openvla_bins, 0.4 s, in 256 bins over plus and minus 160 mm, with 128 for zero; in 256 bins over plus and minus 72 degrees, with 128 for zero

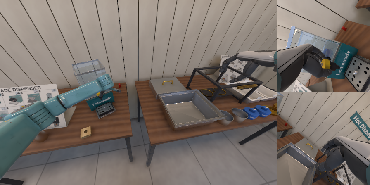R 389 -77 402, -4 53 85, -15 -84 52, 47, tips 15 16 125, 21 78 126, 4 78 125. L -269 0 644, -45 65 61, 30 75 -59, 37, tips 15 -21 125, 21 -71 125, 4 -73 126. Base. Head 6 40. Camera 604, 0 -76 -65

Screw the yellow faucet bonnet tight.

128 128 128 128 128 128 125 128 128 128 128 128 128 128 128 128 127 128 128 128 152 148 51 129 117 125 127 135 126 128 132 127 128 128 128 128 128
